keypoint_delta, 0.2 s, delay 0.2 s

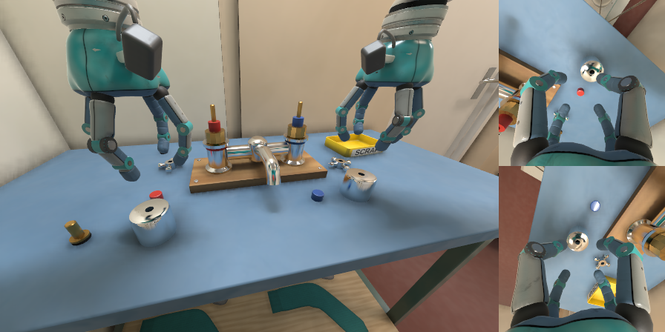R 202 93 269, 1 100 0, 11 0 99, 60, tips 0 -37 123, 37 0 124, 0 37 123, -37 0 124. L -131 96 194, 0 100 -1, -1 -1 -100, 60, tips 0 37 123, 37 0 124, 0 -37 123, -37 0 123. Base. Camera 213, 0 50 87, 100 0 0

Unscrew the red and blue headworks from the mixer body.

R460437541480499500520499500t500500500i500500500m500500500r500500500 L528440562481500499516499504i500500500m500500500r500500500 B500500500
